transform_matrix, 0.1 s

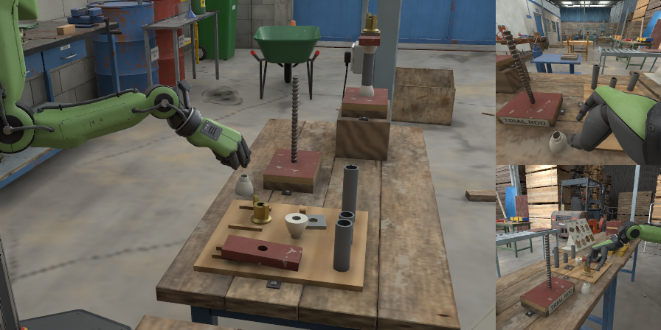R 501 -210 86, 37 38 -85, 72 -69 0, 18, tips 15 24 124, 15 69 125, 6 44 74, -10 40 66. Base. Camera 194 -1274 530, 28 88 -38, 95 -31 -1
matrix: 0.586 0.723 0.365 0.501 0.613 -0.691 0.384 -0.210 0.530 -0.001 -0.848 0.086; gripper: 0.018; thumb: 0.015 0.024 0.124; index: 0.015 0.069 0.125; middle: 0.006 0.044 0.074; ring: -0.010 0.040 0.066
base: 0.000 0.000 0.000

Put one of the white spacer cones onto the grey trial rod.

matrix: 0.583 0.727 0.363 0.503 0.616 -0.687 0.385 -0.208 0.529 -0.001 -0.848 0.083; index: 0.015 0.070 0.125
